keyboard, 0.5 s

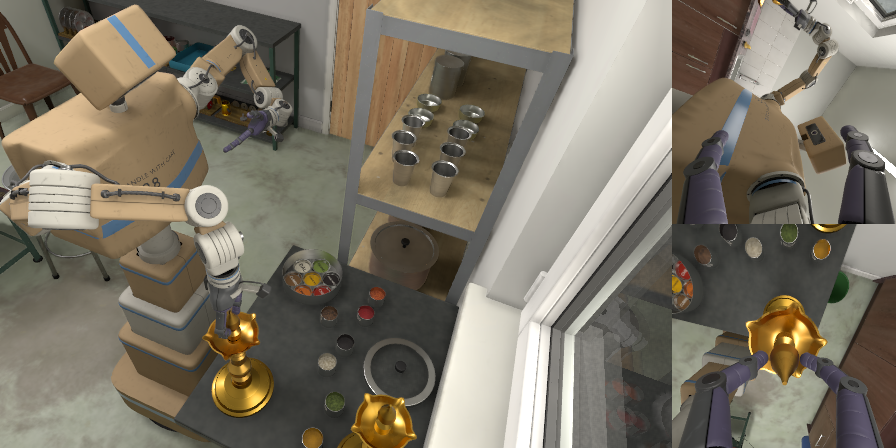R -162 800 501, -1 100 0, -18 0 -98, 36, tips 0 -27 146, 0 26 146. L -228 712 1066, -42 -21 -88, 53 -85 -5, 126, tips 0 75 146, 0 -74 147. Base. Camera 1119, 5 70 71, 100 -7 0

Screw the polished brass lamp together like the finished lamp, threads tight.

R> a1 s1 e13 x20 thumb 0 7 -1 index 0 -10 -2
